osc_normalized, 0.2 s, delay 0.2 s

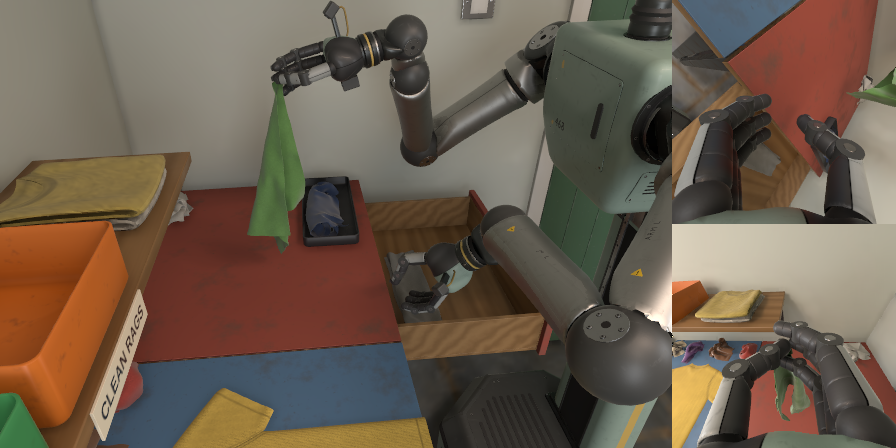R 652 -96 1252, 97 11 -24, 11 -99 0, 0, tips 0 -1 141, 23 -2 143, 0 13 149, -23 -2 143. L 442 60 873, 64 -30 -70, 56 -45 70, 29, tips 0 24 145, 23 -23 147, 0 -23 147, -23 -22 147. Base. Camera 622 796 1511, -5 -84 -54, -100 8 -3

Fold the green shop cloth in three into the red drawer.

[0.000, 0.000, 0.000, 0.000, 0.000, 0.000, 1.00, 0.000, 0.000, 0.000, 0.000, 0.000, 0.000, 0.000, 0.000, 0.000, 0.000, 0.000, 0.000, 0.000, 0.000, 0.000, 0.000, 0.000, 0.000, 0.53, 0.000, 0.000, 0.000, 0.000, 0.000, 0.000, 0.000, 0.000, 0.000, 0.000, 0.000, 0.000, -0.360, 0.000, 0.000]
